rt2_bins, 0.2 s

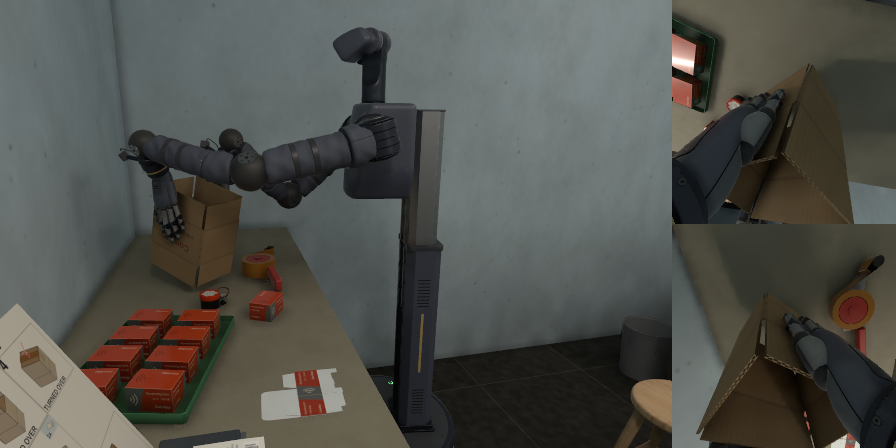R 581 47 1048, 58 67 -47, -21 -44 -87, 29, tips 55 104 74, 27 144 97, 4 153 102, -18 145 97, -40 123 85. L 607 65 1048, -48 -74 -48, -19 -44 88, 30, tips 56 -104 74, 27 -144 97, 5 -155 99, -18 -145 97, -41 -123 85. Base. Camera 254 1364 1320, -7 -97 -25, -100 7 1

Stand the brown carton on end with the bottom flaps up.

0 127 126 116 128 128 128 179 127 128 128 128 128 128 128 128 128 128 128 128 128 128 128 127 127 115 128 128 128 173 128 128 128 128 128 128 128 130 131 128 128 128 128 128 127 128 128 128
